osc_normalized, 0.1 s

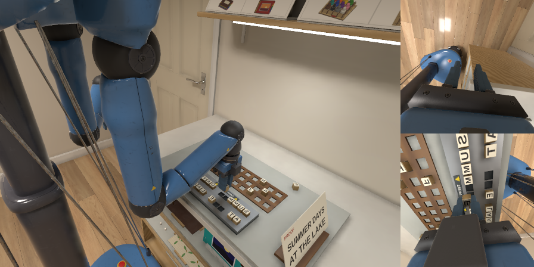R 399 -218 920, 1 1 -100, -100 -3 -1, 19. L 249 459 919, 0 0 -100, 100 0 0, 34. Base. Camera -104 -613 1502, 59 63 -51, 75 -66 4

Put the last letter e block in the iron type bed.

[-0.014, -0.026, -0.010, 0.004, 0.003, -0.009, 1.00, 0.000, 0.000, 0.000, 0.000, 0.000, 0.000, 0.28, 0.000, 0.000, 0.000]
